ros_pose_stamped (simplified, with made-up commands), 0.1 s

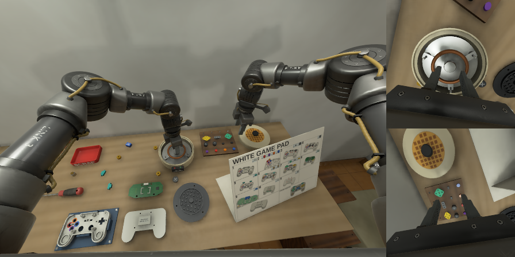R 624 -251 157, 0 0 -100, -100 -5 0, 50. L 568 64 79, 0 0 -100, -93 -36 0, 44. Base. Camera 155 -29 701, 65 1 -76, -1 -100 -2
right_pose: {position: {x: 0.6238, y: -0.2513, z: 0.1568}, orientation: {x: -0.726, y: 0.688, z: -0.002, w: 0.001}}
right_gripper: {position: 0.0502}
left_pose: {position: {x: 0.5681, y: 0.0643, z: 0.0785}, orientation: {x: -0.826, y: 0.564, z: 0.001, w: 0.000}}
left_gripper: {position: 0.0441}
base: {forward: 0.0000, left: 0.0000, turn_left: 0.000}

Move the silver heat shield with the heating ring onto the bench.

right_pose: {position: {x: 0.6240, y: -0.2511, z: 0.1563}, orientation: {x: -0.726, y: 0.688, z: -0.002, w: 0.000}}
left_pose: {position: {x: 0.5687, y: 0.0652, z: 0.0665}, orientation: {x: -0.826, y: 0.564, z: 0.002, w: 0.000}}
base: {forward: 0.0000, left: -0.0001, turn_left: 0.000}
